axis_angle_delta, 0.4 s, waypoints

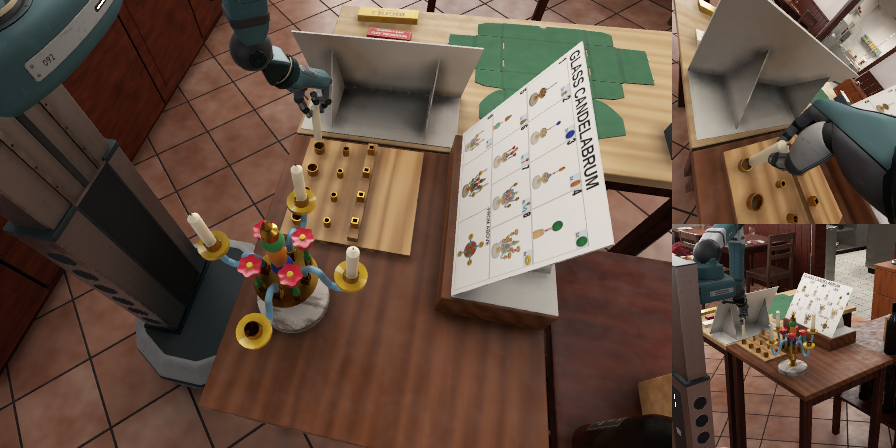R 403 284 155, 0 0 -100, 79 61 0, 7, tips 15 30 124, 16 60 125, 6 44 65. Base. Camera 624 -380 799, -15 50 -86, 98 21 -5

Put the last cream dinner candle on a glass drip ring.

position: 0.0 0.0 0.4; rotation: -0.69 0.72 0.02 0.1; gripper: 0.0; thumb: 0.1 1.0 -0.3; index: 0.2 -0.9 -0.3; middle: 0.0 0.1 -0.3
base: 0.0 0.0 0.0
